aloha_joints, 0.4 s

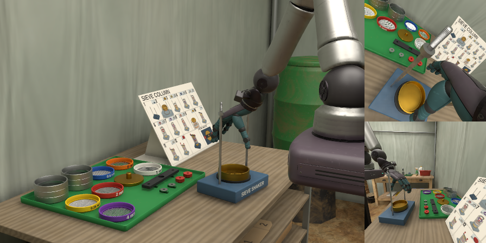R joints 56 33 21 124 -44 -9 16, 433 -204 163, -1 2 -100, 98 -19 -2, 96, tips 16 -18 120, 21 111 121, 4 113 122, -13 113 119, -27 105 102. Torso joints 776. Base. Camera -113 1058 551, 48 -84 -23, -87 -50 0
[0.971, 0.577, 0.362, 2.163, -0.770, -0.165, 0.274, 1.00, 0.016, -0.018, 0.120, 0.021, 0.111, 0.121, 0.004, 0.113, 0.122, -0.013, 0.113, 0.119, -0.027, 0.105, 0.102, 0.776, 0.000, 0.000, 0.000]

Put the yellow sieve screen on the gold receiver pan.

[1.115, 0.308, 0.738, 2.186, -0.710, 0.129, 0.476, 1.00, 0.015, -0.018, 0.120, 0.021, 0.111, 0.121, 0.004, 0.113, 0.122, -0.013, 0.114, 0.119, -0.028, 0.108, 0.099, 0.776, 0.000, 0.000, 0.000]
